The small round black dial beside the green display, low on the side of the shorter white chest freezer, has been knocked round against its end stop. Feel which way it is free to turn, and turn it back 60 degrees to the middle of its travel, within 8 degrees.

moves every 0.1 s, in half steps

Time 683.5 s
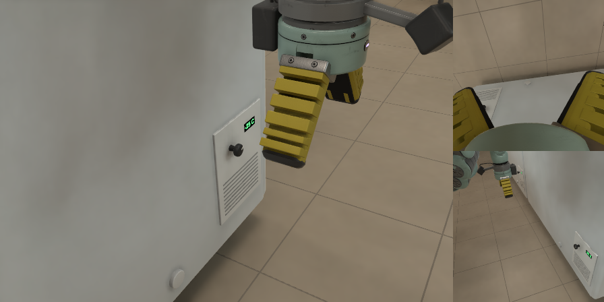C533 R518549331499600500446499416087e555503314

hold
R500504500
R500516500e500516500
R500532500e500532500
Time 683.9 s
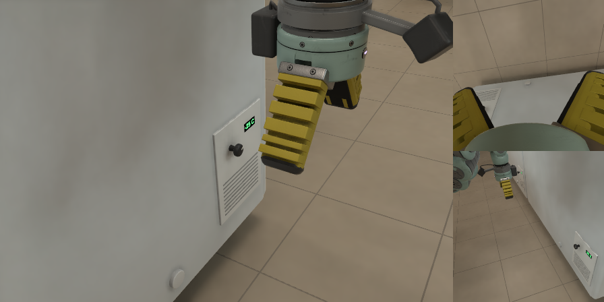C533 R518552331499600500446499416087e555504315

R502544501e500544500
R503552500e503548502
R500550500e503544502
R500542500e500540500
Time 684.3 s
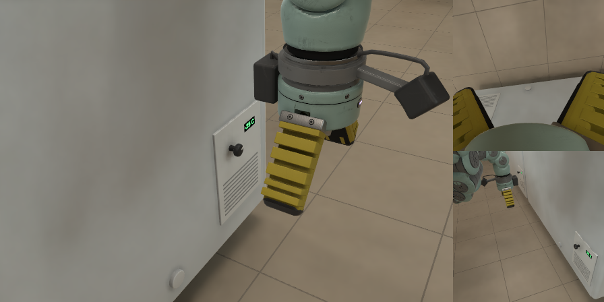C533 R518562331500600500446500416087e555514315

R500540500e500542500
R498540499e500540500
R500540500e500540500
R500538500e500540500
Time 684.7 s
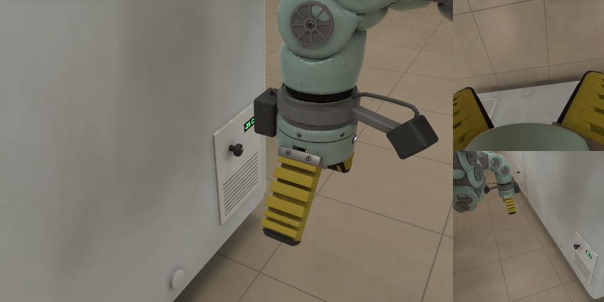C533 R518571331499600500446500416087e555522315

R500536500e500538500
R500532500e498534499
R500524500e498530496
hold
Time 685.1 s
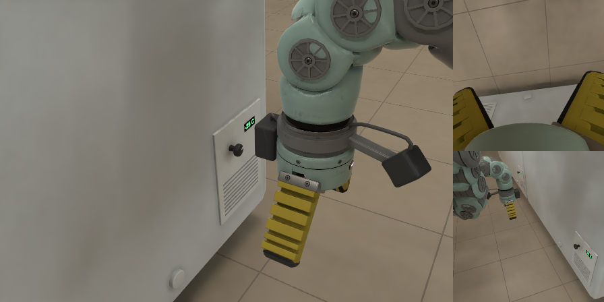C533 R518577331499600500446499416087e555530315

hold
hold
hold
hold
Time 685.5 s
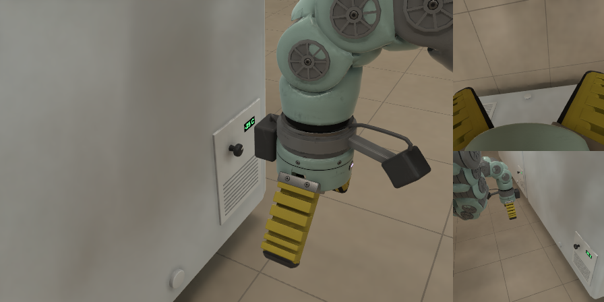C533 R518576331499600500446499416087e555530314

R491518526512498511497e509530509
R480536552524494522493e522554518
R476542564529494525500e531556522
R476538564529494528491e535558527
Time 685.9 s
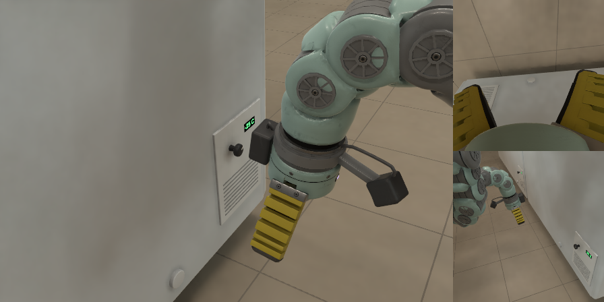C533 R514584341485598515449505414079e558539317

R478536565531492529500e539556531
R482534566531492529496e549554535
R484532567528492530500e549548538
R487530569527490531495
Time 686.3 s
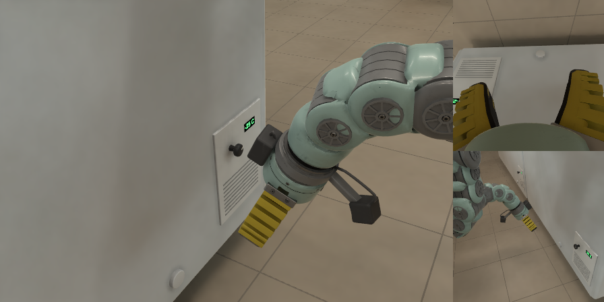C533 R510591355465588532452513413073e566550325

R491528570527490531500
R494526567528492530495
R496524564528492530500
R497518559525492530500
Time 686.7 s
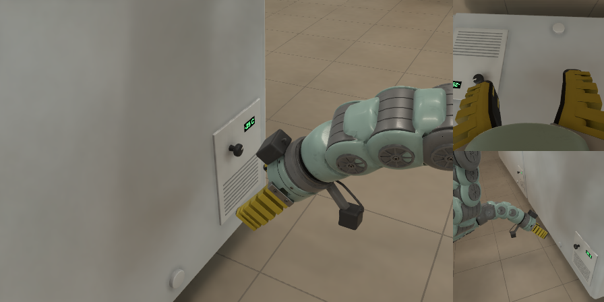C533 R508597370445571545453519414067e575558332

R500512537515494520500
Re518520520
Re512518524
R497496498e508516523
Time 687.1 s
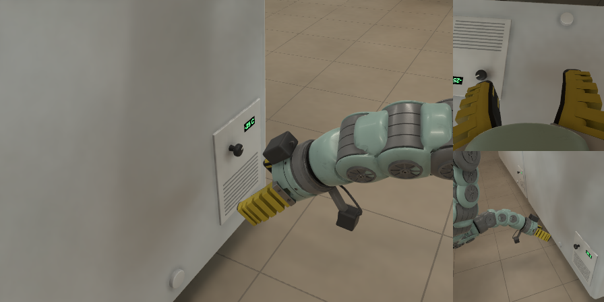C533 R509598373440565547454520414067e580563337

R498500513507498507496e512518521
R499510539517494517500
R502514541516494519500
R506510519507496510500e520518527
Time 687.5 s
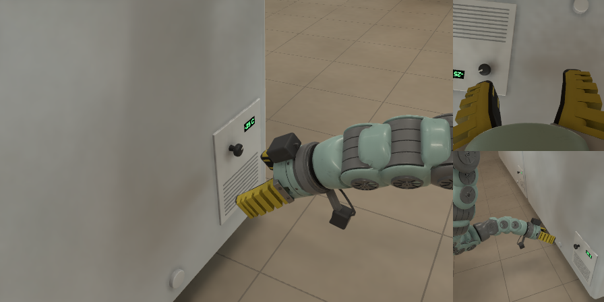C533 R509600379433555551453523414066e583567341

R503502502502498504500e515514533
Re508512533
R497500500e505510531
Re501510533
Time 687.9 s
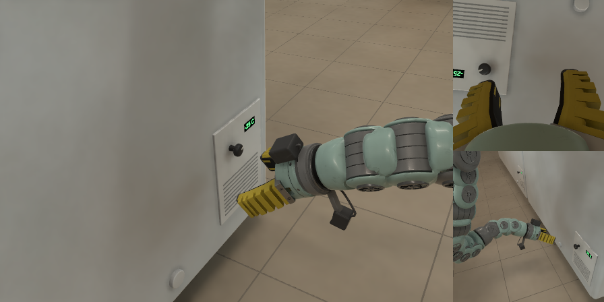C533 R509600379432554551454523414064e585570348

R500502507502500504495e505510531
R501504526514496515500e515514533
R503510537518496520500e522518541
R504508525512496514500e515512540
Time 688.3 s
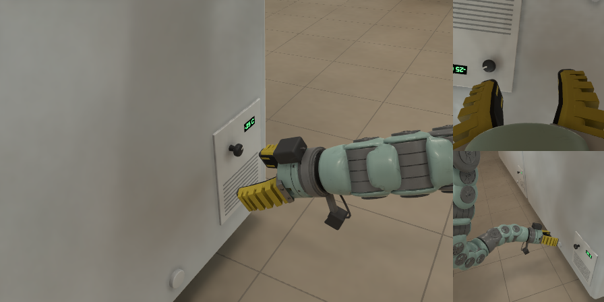C533 R509602385427542554453526416060e588573356

Re507504535
Re501500530
R500504510505498506495
R502508531516496516500e509510531
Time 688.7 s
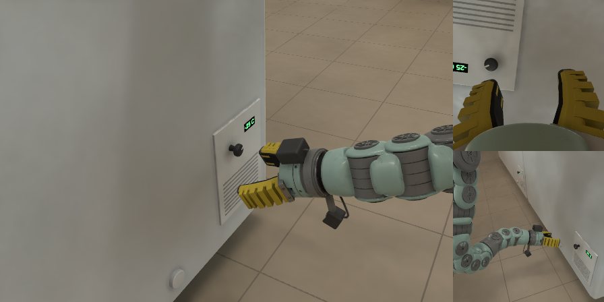C533 R509602387424536554453527416060e589574362

R508514547522496524491e509512549
R512516555525494527500e504514562
R512514555525492527488
R510510554525492527500
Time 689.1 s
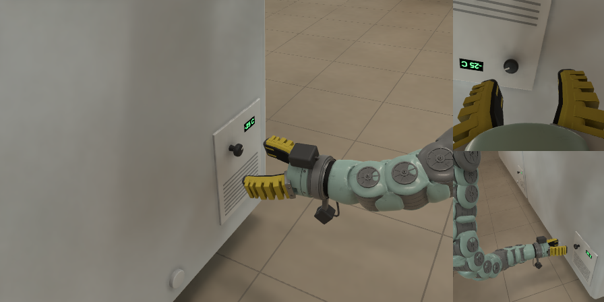C533 R512605399417511555451533419059e589577374

R507504542520494524500
R502500518
R500500503
R502502497500502500500
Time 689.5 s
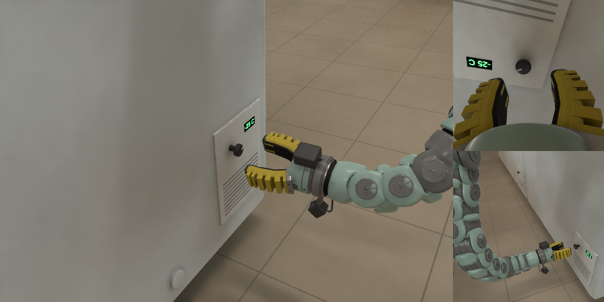C533 R512605404415500553450534420050e587578380

R501502498
hold
hold
hold
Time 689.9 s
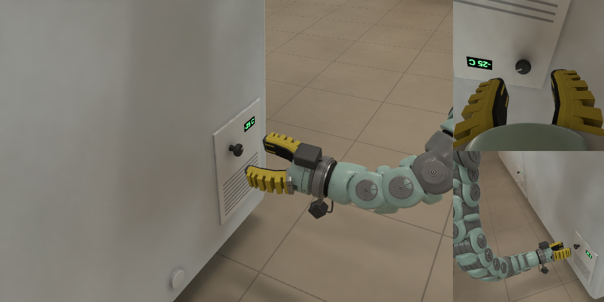C533 R512605403416500554450534421050e587578380

hold
R483500517500500500494
R466500534500502500490
R459498540
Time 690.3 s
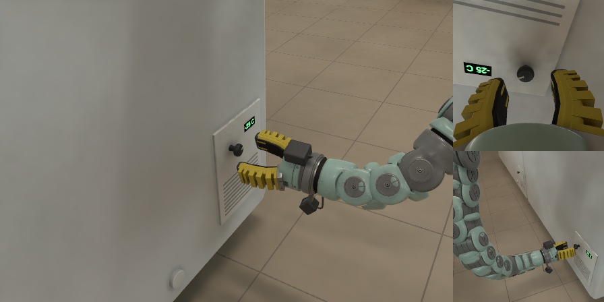C533 R508606408416500554449534421048e583578381

R464498533500504500485
R472500522
R482502512
R492502504
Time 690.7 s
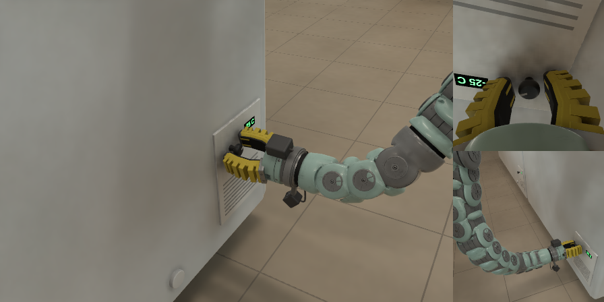C533 R502605412417499555448534422036e577578382

hold
hold
R500500500500500500476
hold
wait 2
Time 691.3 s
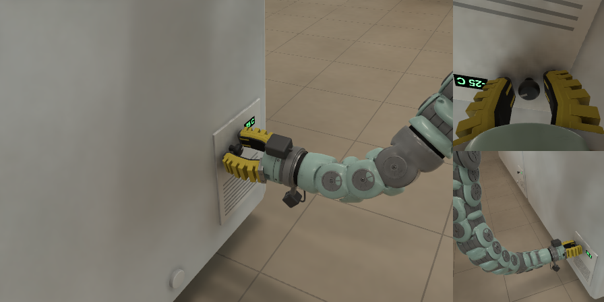C533 R502605412417500555448534422034e577578382

hold
hold
hold
hold
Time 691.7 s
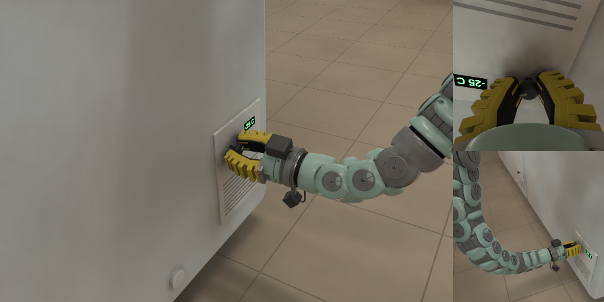C533 R502606412417500555448534422019e577578382

R499500502500500500493
R499500502500500500504
hold
hold
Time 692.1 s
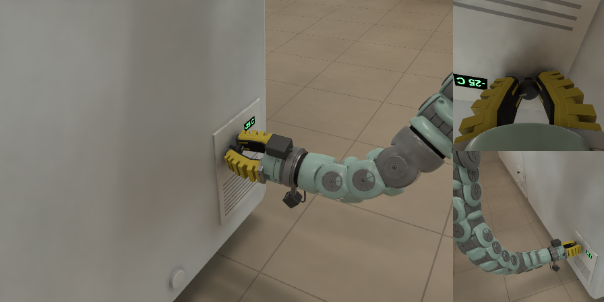C533 R502606412417500555448534422019e577578382

hold
hold
hold
hold
R499500502509500494500
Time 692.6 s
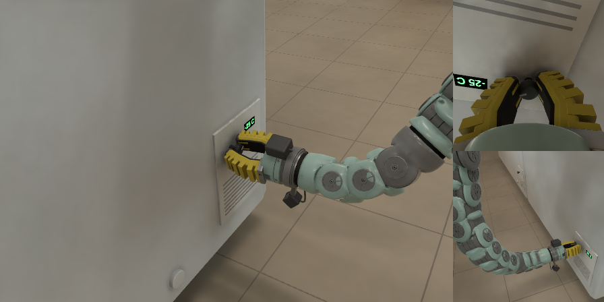C533 R502606412417500555448535422019e577578382

R499500502519500487500
R499500502524500483500
R499500502523500485500
hold
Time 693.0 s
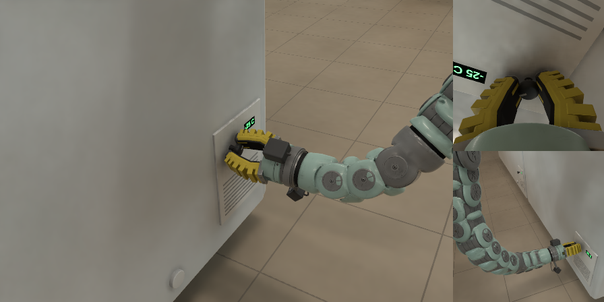C533 R502606412417500555453552429019e577578382

R500500500504500498500
hold
hold
R500500500514500491500
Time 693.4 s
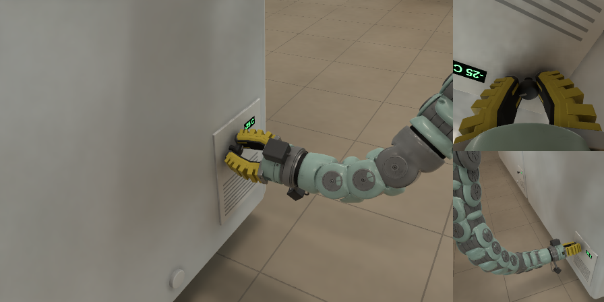C533 R502606412417500555453554430019e577578382

R500500500527500483500
R500500500531500481500
R500500500531500481500
R500500500532500479500
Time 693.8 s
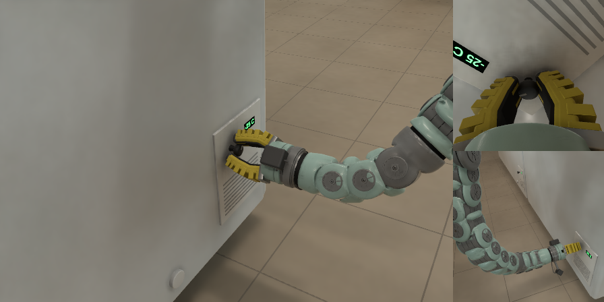C533 R502606412417500555463575445019e577578382

R500500500532502479500
R500500500531502481500
R500500503531500481500
R500500503530500479500
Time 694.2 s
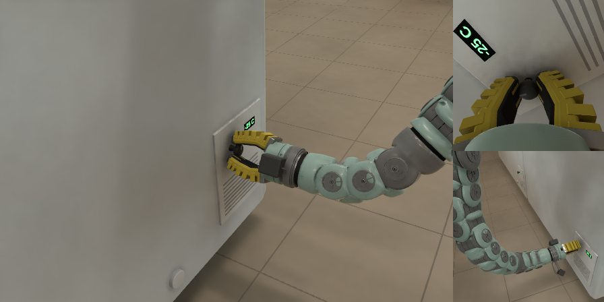C533 R502606412417500555476590464019e577579381

R502500501530500479500
R500500503532500479500
R500500503531500481500
R502500501518500488500
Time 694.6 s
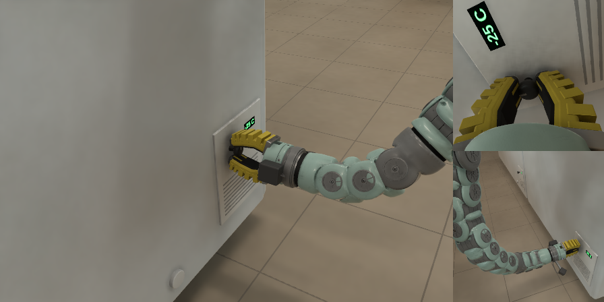C533 R502606412416500555490598485019e577579381

hold
hold
R500498503500500500518
hold
hold
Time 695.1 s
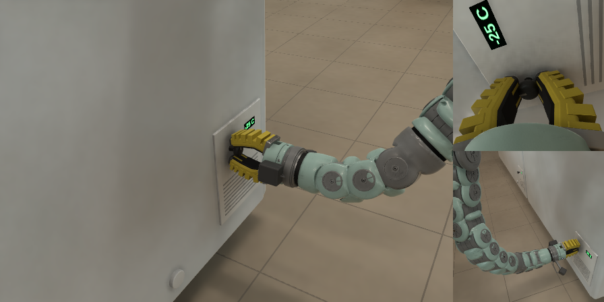C533 R502606412416500555491599485019e577579381

hold
hold
hold
R503502495500500500509
